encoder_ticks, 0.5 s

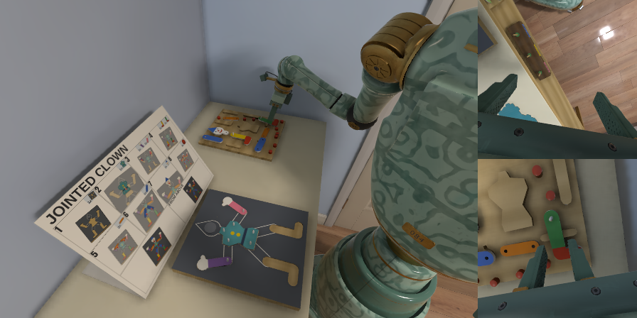R joints -25 11 83 110 83 -124 -151, 31 -622 60, 14 -16 -98, -78 -63 -1, 31. L joints 106 33 -111 115 -114 86 -124, 412 120 178, 0 0 -100, 0 100 0, 110. Torso joints 337. Base. Camera 596 7 603, -39 -61 -69, -85 53 1
1765,2170,2991,3297,2995,632,331,31,3258,2418,788,3356,748,3028,635,110,337,0,0,2048

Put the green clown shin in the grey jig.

1789,2155,2981,3281,2927,684,289,31,3258,2418,788,3356,748,3028,634,110,337,0,0,2048
